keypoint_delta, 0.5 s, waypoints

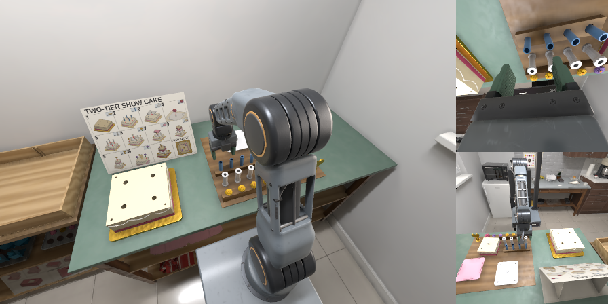R -20 532 467, 0 100 -1, 95 0 31, 68. Base. Camera 683, 0 75 66, 100 0 0

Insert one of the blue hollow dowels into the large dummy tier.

R491531504534501512466501489
